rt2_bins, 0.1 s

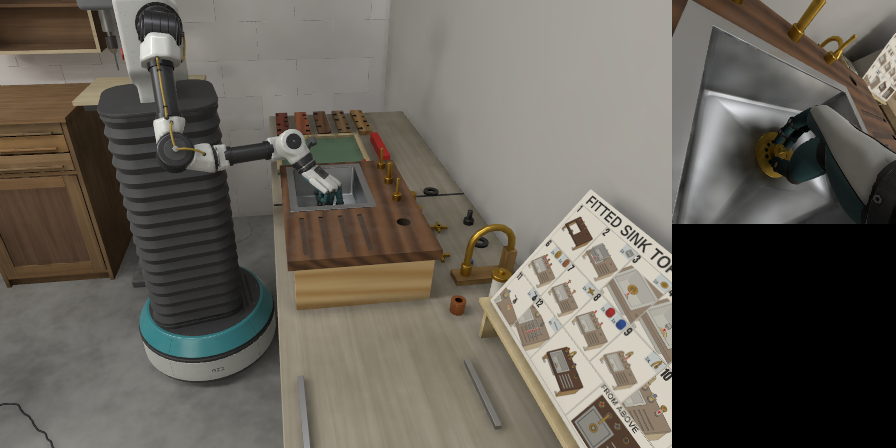R 394 -476 75, 1 -4 -100, 75 -66 4, 16, tips 16 30 124, 24 61 125, 7 60 125, -10 43 56, -22 42 51. Base. Camera 23 -1622 786, 27 80 -54, 95 -32 1

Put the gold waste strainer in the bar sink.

0 128 128 130 128 128 128 217 128 124 129 128 130 129 128 131 129 128 128 128 128 128 128 128 128 128
